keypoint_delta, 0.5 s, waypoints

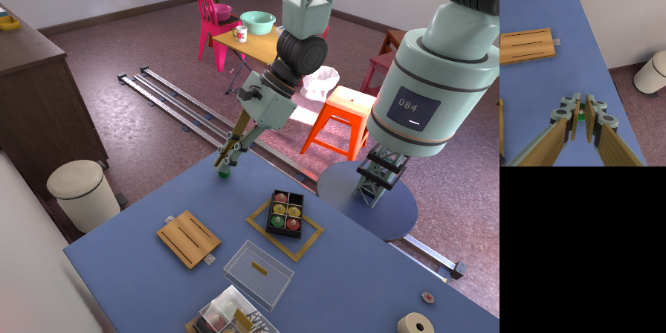R -42 535 523, -50 83 -24, -43 0 90, 9. Camera 588, 4 72 69, 100 -6 0

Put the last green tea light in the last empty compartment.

R556455469497501508502501500
